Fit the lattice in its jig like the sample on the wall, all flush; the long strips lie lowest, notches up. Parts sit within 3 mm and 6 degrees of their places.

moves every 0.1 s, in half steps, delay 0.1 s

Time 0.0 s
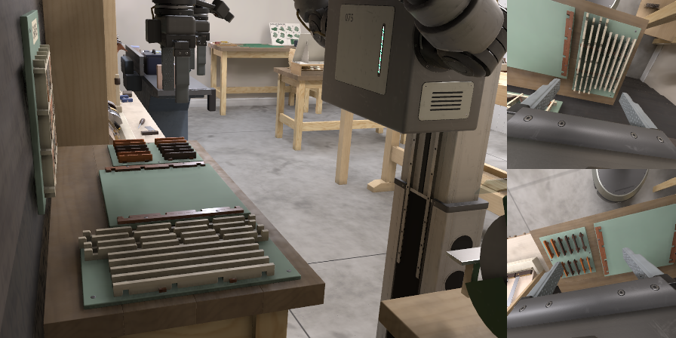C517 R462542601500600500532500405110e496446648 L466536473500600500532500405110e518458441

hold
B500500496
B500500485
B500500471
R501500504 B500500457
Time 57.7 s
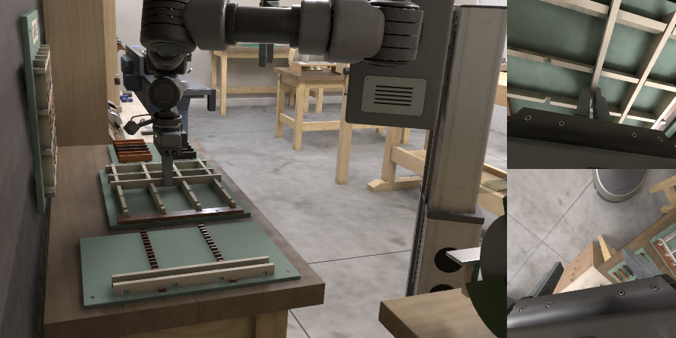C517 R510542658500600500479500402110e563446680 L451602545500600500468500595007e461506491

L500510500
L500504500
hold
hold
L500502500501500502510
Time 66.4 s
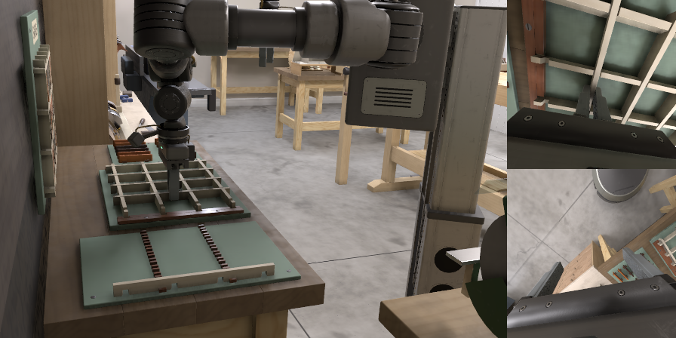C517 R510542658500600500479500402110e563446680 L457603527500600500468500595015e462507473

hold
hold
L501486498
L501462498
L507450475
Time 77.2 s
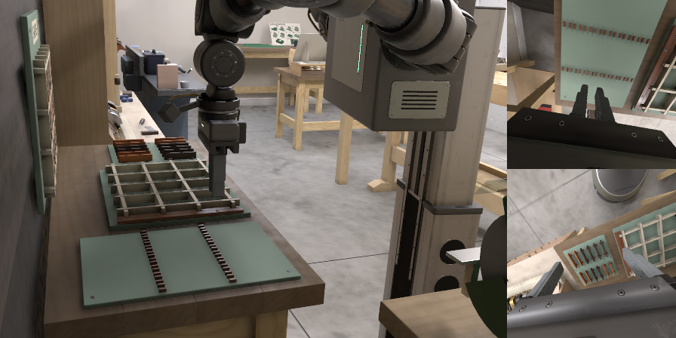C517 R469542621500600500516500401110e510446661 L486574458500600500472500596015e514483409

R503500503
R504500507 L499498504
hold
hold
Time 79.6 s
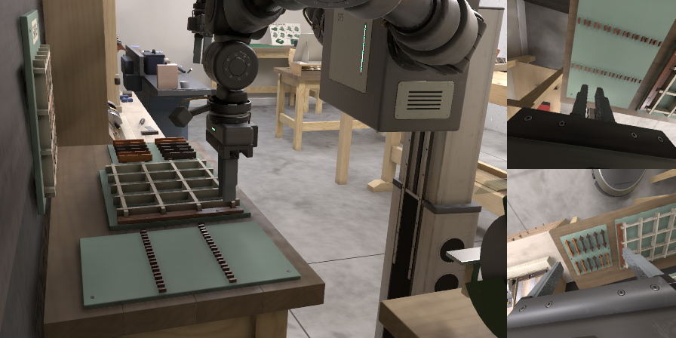C517 R462541635492599487531490405110e520454675 L489574454500600500468500595015e519483406

R500532556483478512500
R502542548481474514500
R501552537482470516500
R499562525480464516500
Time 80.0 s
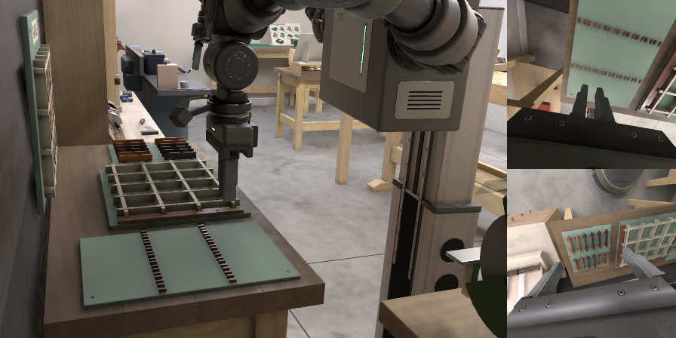C517 R462546646487595473546482413110e530469687 L489574454500600500468500595015e519483406

R497570509480460518500e510600533
R493578490481454520500e498610528
R487582471482450522500e480616516
R480582454482446524500e464612505
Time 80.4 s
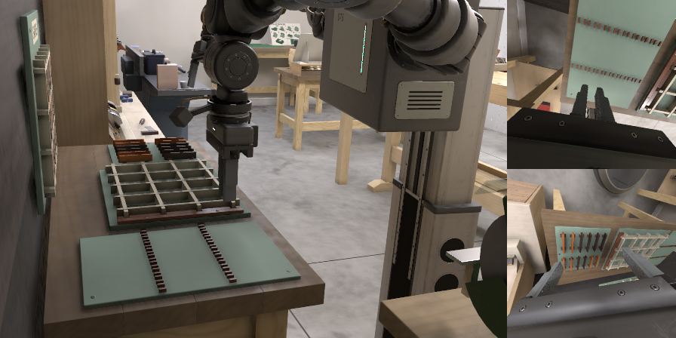C517 R462560649485588456570478432110e533489694 L489574454500600500468500595015e519483406

R477580436481440529500
R474574420485436532500e441598484 Le500502500
R470566409487434533500e427586474
R465556398488430537500e416572463
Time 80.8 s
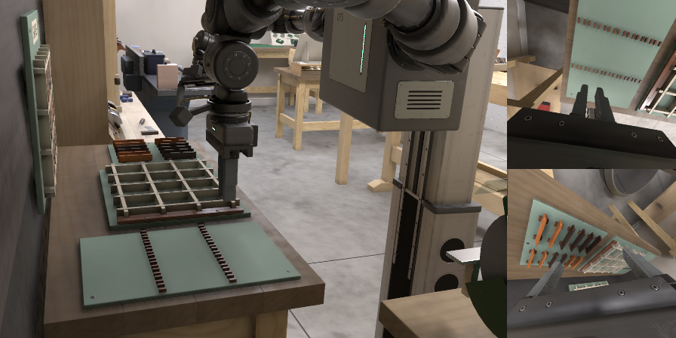C517 R457576637491579440594487468110e524510694 L489574455500600500468500595015e519483406

R466546393491428538500e406556453
R465538391493424540500e401542442
R466528395496424543500e397524437
R467520403500424542500e402504431
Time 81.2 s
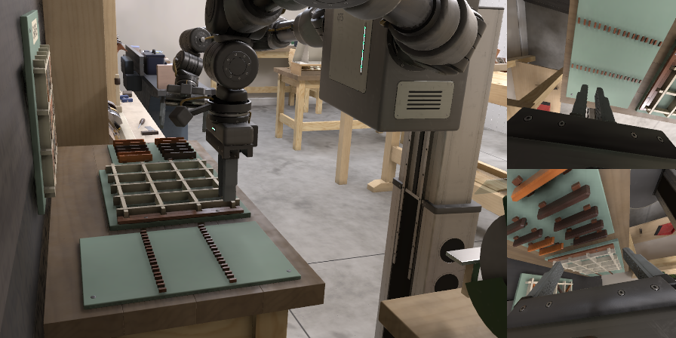C517 R450586617503574433598511517110e506523685 L489574455500600500468500595015e519483406

R467510412503426543500e403486429
R466504422506428542500e413476426
R466500437510430541500e421462426
R467498452514432540500e428454426
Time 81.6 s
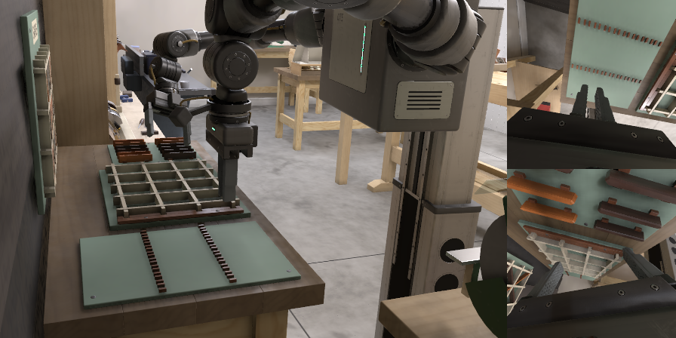C517 R443589598515577439569536562110e486521671 L489574454500600500468500595015e519483406

R465496467520436538500e436444427
R463494482523440535500e445440429
R461490497526446532500e456434432
R459486510530450529500e462436436
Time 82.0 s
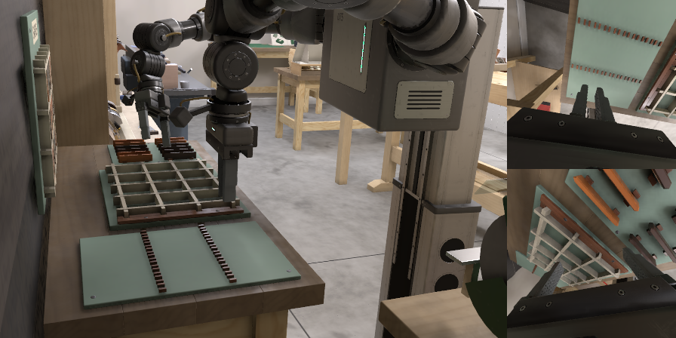C517 R436589591518588457525539589110e473511656 L489574454500600500468500595015e519483406

R460482518531456526500e471438446
R459478525530462524500e479444450
R462476526527468521500e484448455
R466476527524472518500e488454460
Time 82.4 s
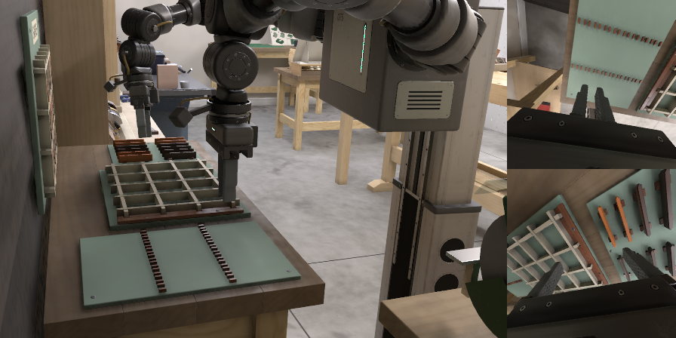C517 R428585594511597480489521597110e467499645 L489574454500600500468500595015e519483406

R471476523521478515500e493462469
R475478520518482511500e496464474
R482482516513488509500
R489488512510492505500
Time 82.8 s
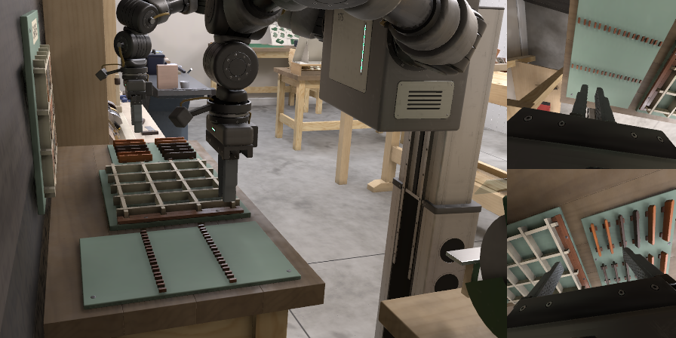C517 R422581599502600496472505596110e465491638 L489574454500600500468500595015e519483406

R495494506
hold
R500500500
hold
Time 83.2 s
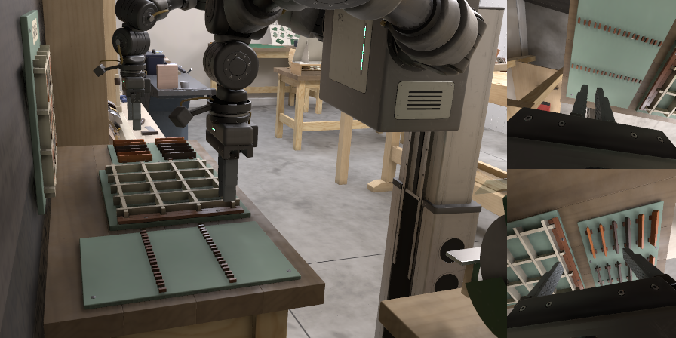C517 R420579600500600500468500595110e465489636 L489574454500600500468500595015e519483406

hold
R500524500500500500460
R500552500500500500460
R500576500500500500460
R498580501
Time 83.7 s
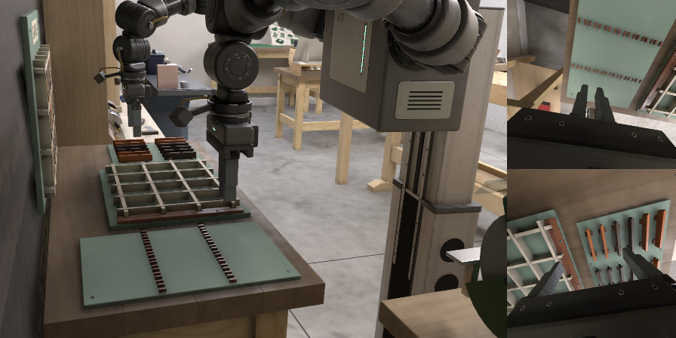C517 R421585600500600500468500595102e464491636 L490574454500600500468500595015e519483406

R500568500498500501460
R500548500498500501460
R502524499501500502460
R502510499501500502460
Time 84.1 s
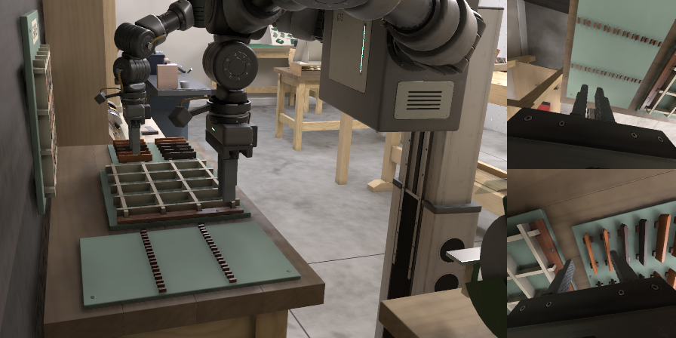C517 R420598600500600500468500595059e463500635 L489574454500600500468500595015e519483406

R500500500500500500466
hold
hold
hold
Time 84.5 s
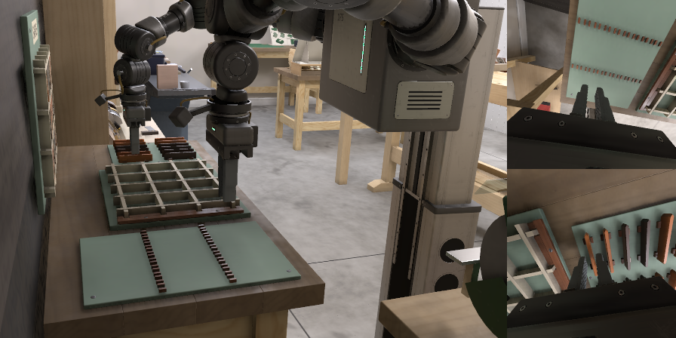C517 R420598600500600500468500595018e463501635 L489574454500600500468500595015e519483406

hold
R502518501
R502534501
R502534501
R500518500
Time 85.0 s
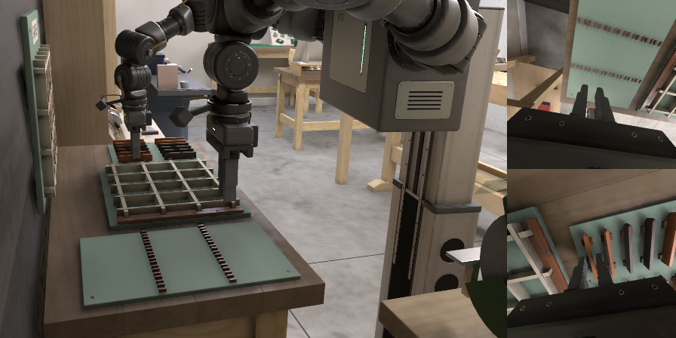C517 R421602601500600500468500595018e462503635 L489574454500600500468500595015e519483406

hold
hold
R502498499501500502482
R500500500
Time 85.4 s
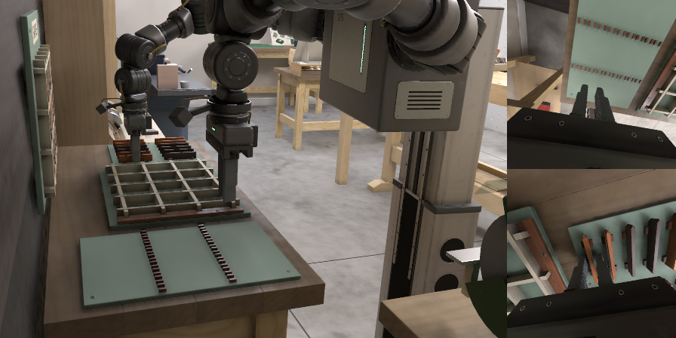C517 R421604601500600500468500595018e462504634 L489574454500600500468500595015e519483406

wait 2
R500500500
hold
R500496500
R500474500
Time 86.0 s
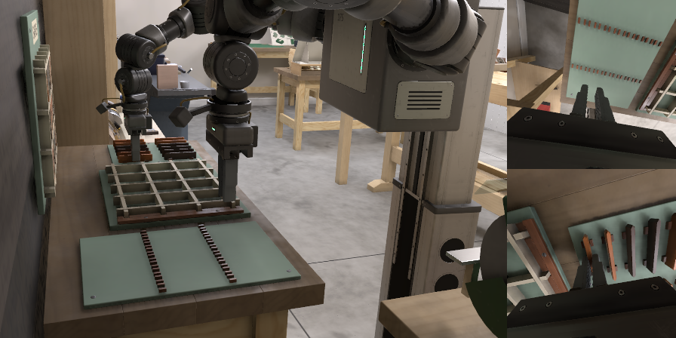C517 R421604600499600500468500595006e462504635 L489574454500600500468500595015e519483406

R502452493500498500500
R510444464499492498500
R519452430501482498500e490466459
R525472403503476497500e483472430
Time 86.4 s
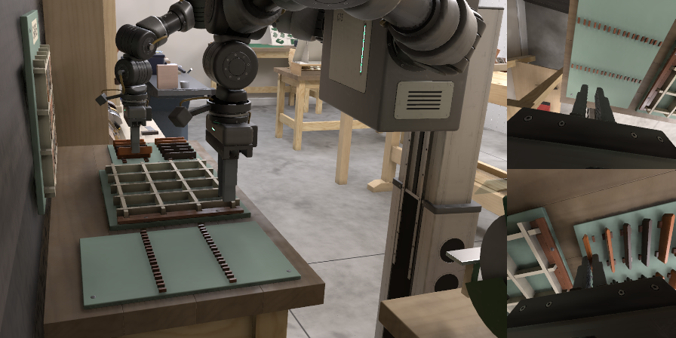C517 R421597598500600500466500594006e463500635 L489574455500600500468500595015e519483406

R528488391503472497500
R529498387503470497500
R528498385501468496500
R531502386501468496500
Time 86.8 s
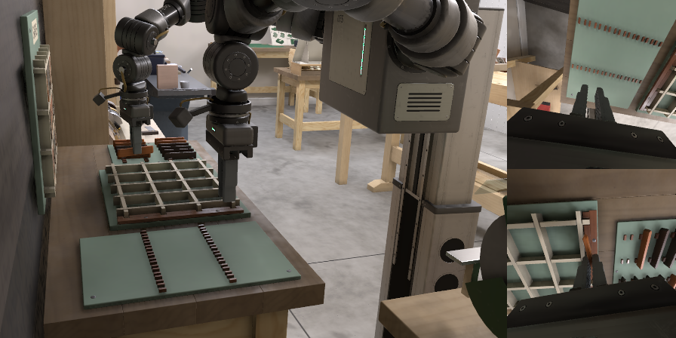C517 R426593578501600502450499587006e459496620 L489574454500600500468500595015e519483406

R529500387501470498500
R528500385503470497500
R529500387503470497500
R529500387501470498500
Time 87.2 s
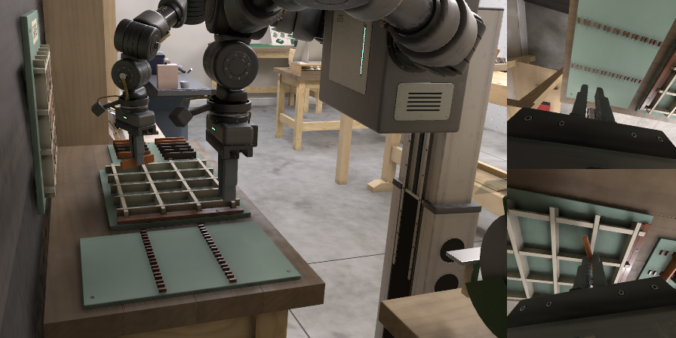C517 R432593555503600504433499574006e458497600 L489574455500600500468500595015e519483406

R529500389501470498500
R527500389501470498500
R528500391502470499500
R525502396502472499500
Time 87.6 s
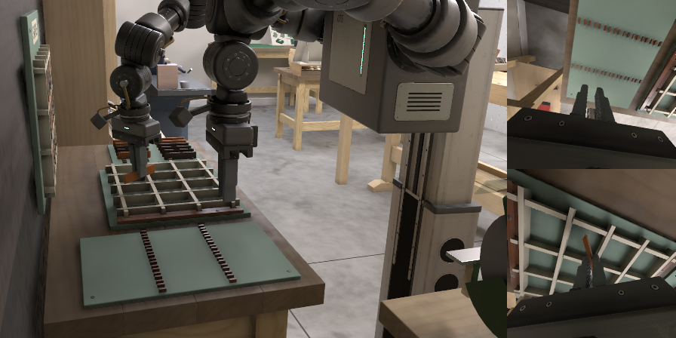C517 R437593533504600507419500558006e461498578 L489574454500600500468500595015e519483406

R523504411502478499500
R516512437500488500500
R509516460500494500500
R503514482
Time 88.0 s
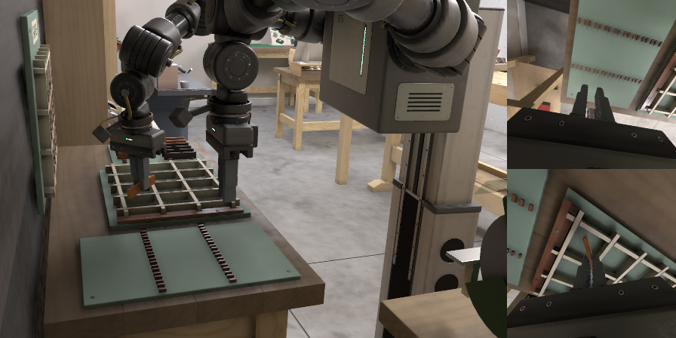C517 R442594515504600509411499545006e469501559 L489574454500600500468500595015e519483406

hold
R500500500
hold
hold
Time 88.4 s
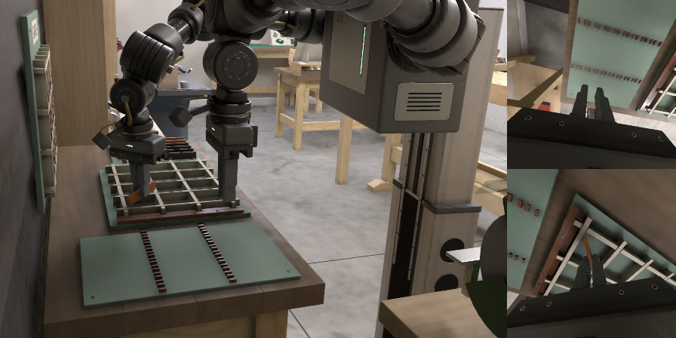C517 R442596512504600509410500544006e470503555 L489574454500600500468500595015e519483406

R499504502
R499510502498502499500
R498514501
R499514498
R500518500495500504500
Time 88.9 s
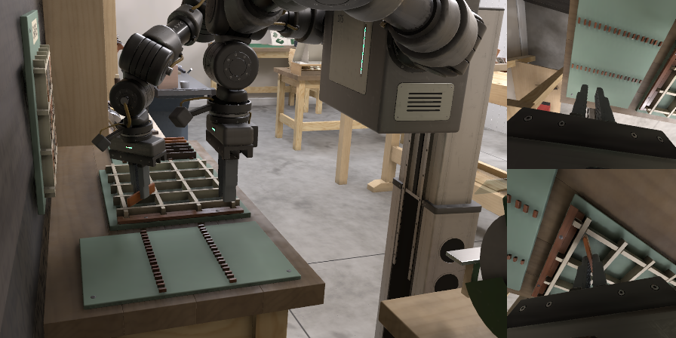C517 R442597513504600508411501545006e470504556 L489574454500600500468500595015e519483406

R500522500491500505500
R501522502487500506500
R501520502487500506500
hold
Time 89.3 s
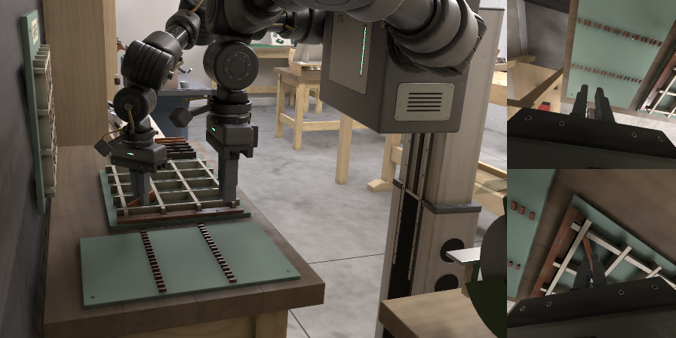C517 R442602512502600503411500545006e467506560 L489574454500600500468500595015e519483406

hold
R501502498
hold
hold
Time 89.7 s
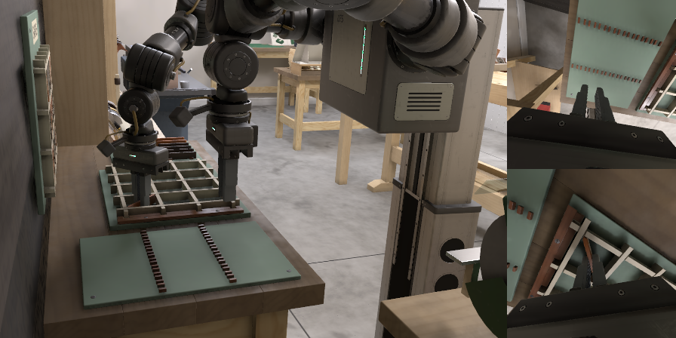C517 R442603513500600499411500545006e466506564 L489574454500600500468500595015e519483406

R500502500500500500512
hold
hold
hold
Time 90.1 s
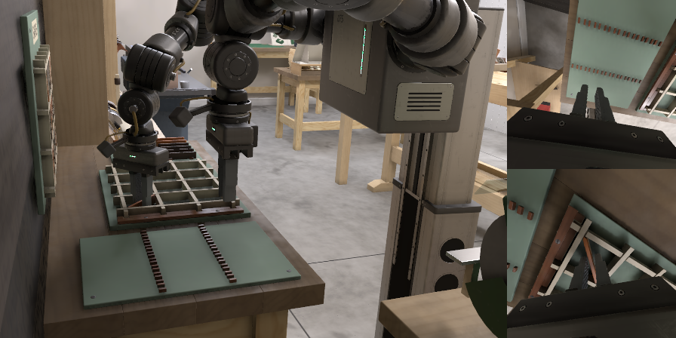C517 R442603512500600500411500545018e466507563 L489574454500600500468500595015e519483406

R501484504
R500460508
R501450531498506501500
R504458570500516500500e472458580
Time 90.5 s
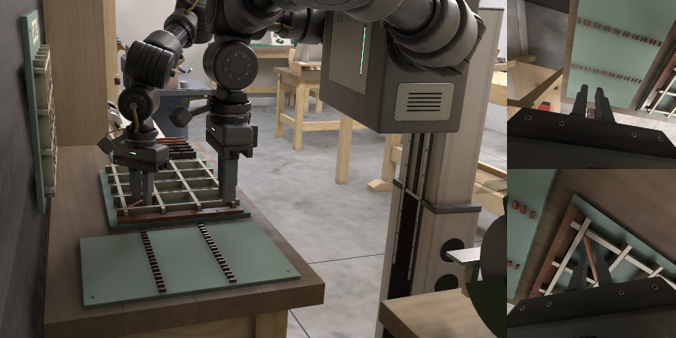C517 R442600513500600500411500545018e465504564 L489574454500600500468500595015e519483406

R509476606500524500500e466470608
R509490620499528498500e469480624
R510500624499530498500
R510500622500530500500
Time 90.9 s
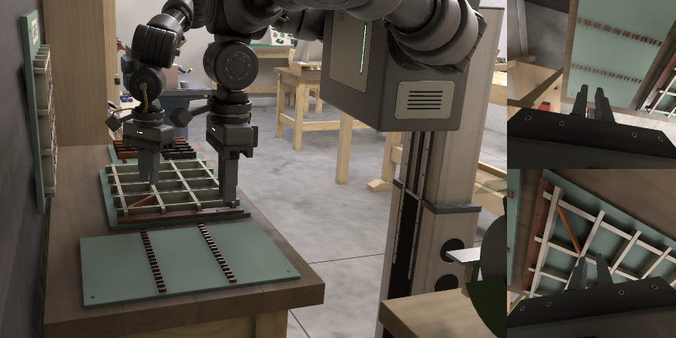C517 R444594530500600499418500557018e460498584 L489574454500600500468500595015e519483406

R510498622502528499500
R510498622502528499500
R510500624501530498500
R510502624499530498500
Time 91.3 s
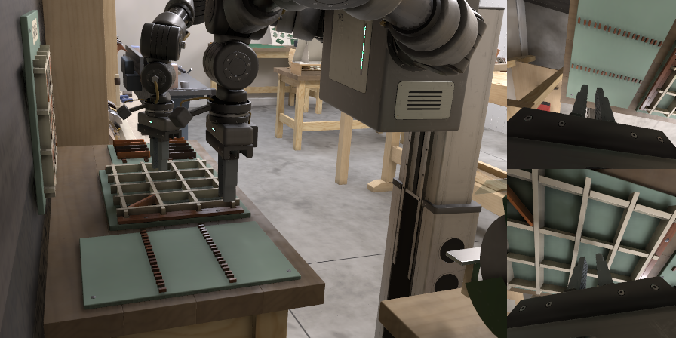C517 R446594555499600499431500572018e458497608 L489574454500600500468500595015e519483406

R510502624500530500500e523496616
R512500622502530499500e529492610
R512498622502528499500e536496606
R510500624502528499500e544502612
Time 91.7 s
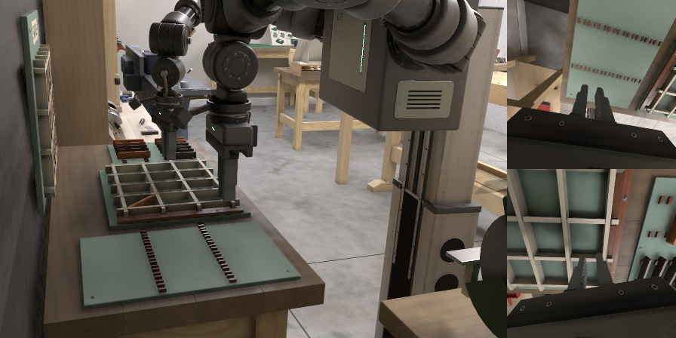C517 R448594579500600499447500585018e462497632 L489574455500600500468500595015e519483406

R510502616500528500500e548504603
R509506606500524500500e547502588
R506512584502518499500e536508562
R505520557502510499500
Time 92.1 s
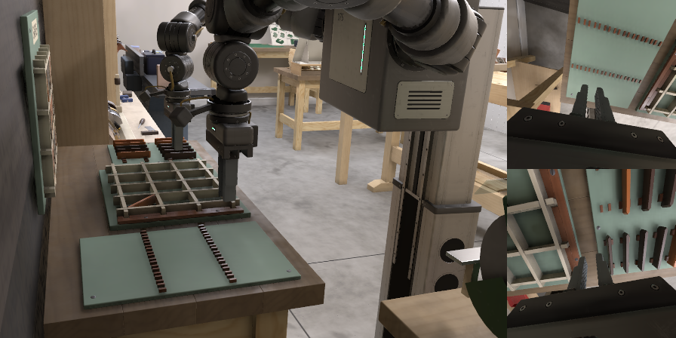C517 R450595602500600499464500593018e471497652 L489574455500600500468500595015e519483406

R502520529
hold
hold
hold
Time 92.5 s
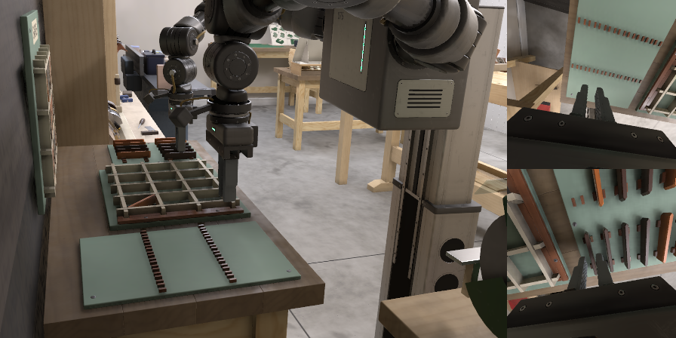C517 R450598610500600500468500595018e475500658 L489574454500600500468500595015e519483406

hold
R500518500
R500534500
R500534500
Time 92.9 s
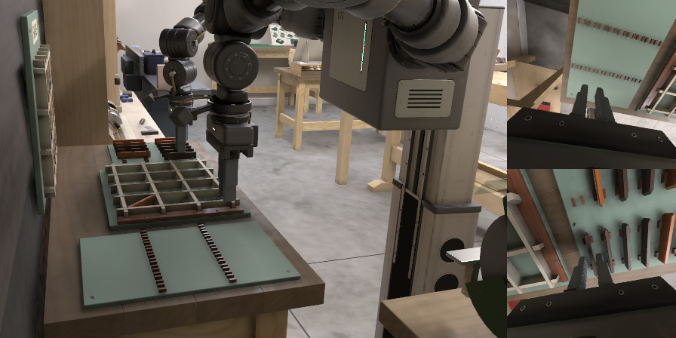C517 R450600610500600500468500595018e474500657 L490574454500600500468500595015e519483406

R500520500
hold
hold
hold
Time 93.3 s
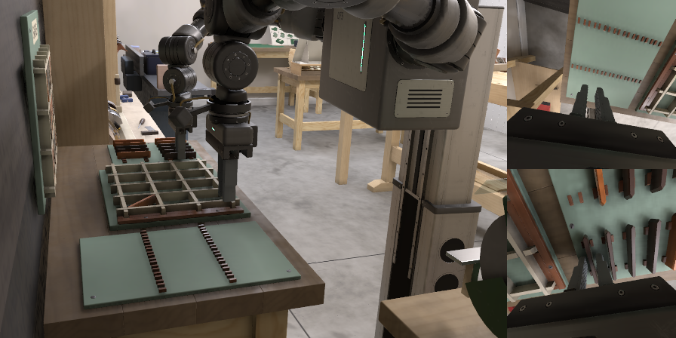C517 R450604610500600500468500595018e474503657 L489574454500600500468500595015e519483406

R500500500500500500482
hold
hold
hold
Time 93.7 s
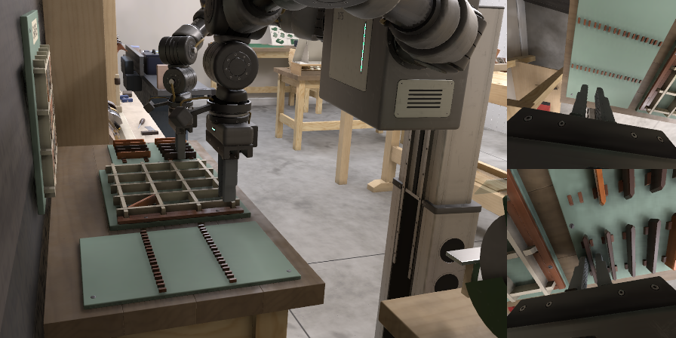C517 R450604610500600500468500595008e474503657 L489574454500600500468500595015e519483406

hold
hold
R500484500
R499460498
R502444479500496500500
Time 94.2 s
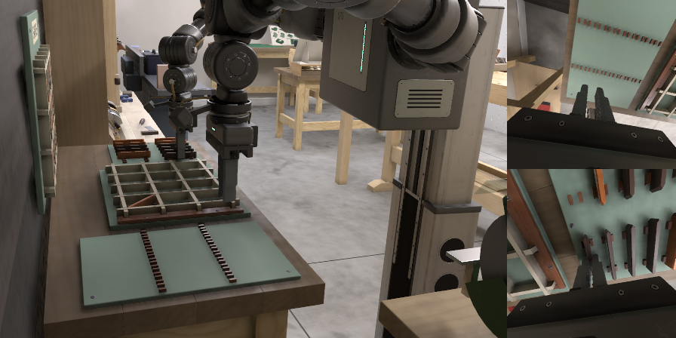C517 R450603610500600500468500595006e474503657 L489574454500600500468500595015e519483406

R508448443499488498500
R511464411501478498500e461470426
R511484390503472497500
R513496383503470497500
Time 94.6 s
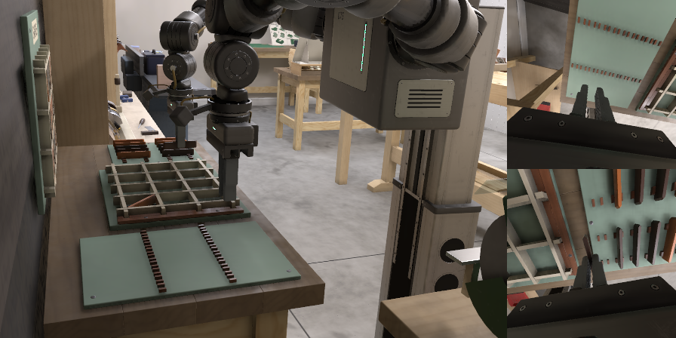C517 R451594601500600500461500592006e471497651 L490574455500600500468500595015e519483406

R514498381501470496500
R515500383501470496500
R513500383501470498500
R515500383501470498500e476496373
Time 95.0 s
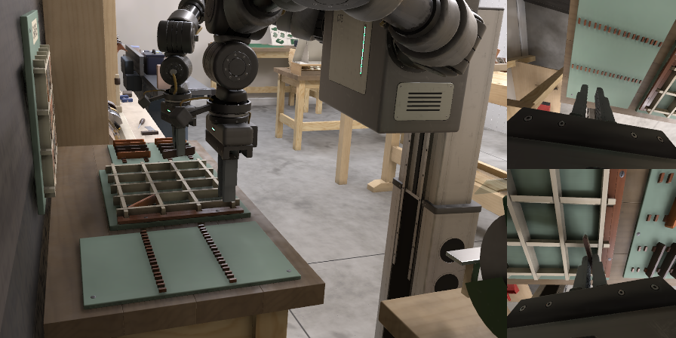C517 R454593578503600502443500582006e462496629 L489574454500600500468500595015e519483406

R514500381501470498500
R512500381501470498500
R513500383501468498500
R513498383501468498500
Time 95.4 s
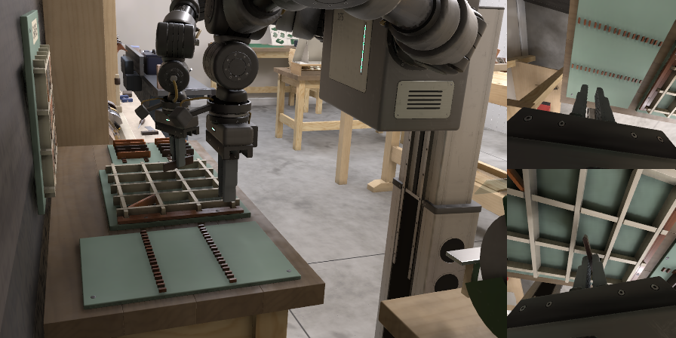C517 R456593554504600505427500569006e458496605 L489574454500600500468500595015e519483406

R513500385501470498500
R513502390502472499500
R511502398502476499500
R509506420502482499500
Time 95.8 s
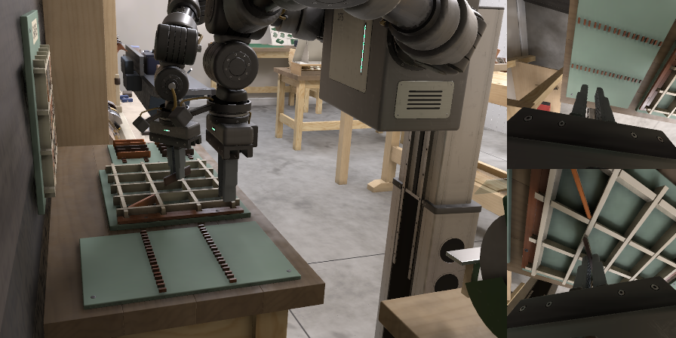C517 R459593531505600507414500552006e460497581 L489574454500600500468500595015e519483406

R507514446
R504514472
R501508489
hold
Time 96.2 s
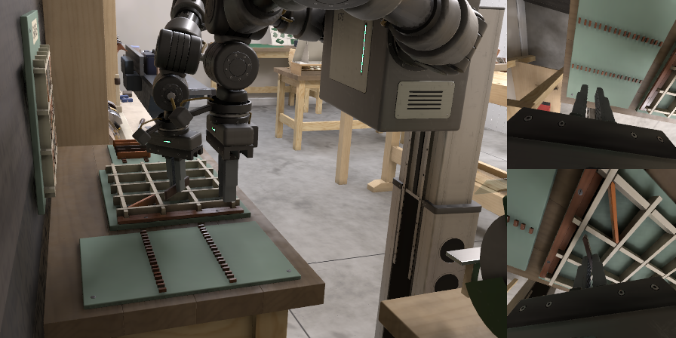C517 R460595519504600509411500545006e465499567 L489574454500600500468500595015e519483406

hold
hold
R500508500
R498514501
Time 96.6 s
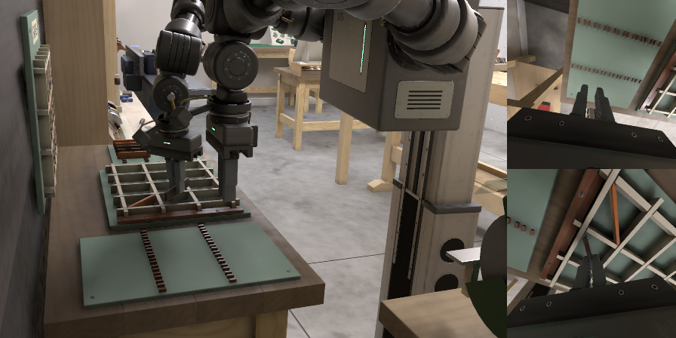C517 R460596519504600508411500545006e465499567 L489574454500600500468500595015e519483406

R498516501
R498514499498500501500
R499518498495500504500
R500520500489500505500
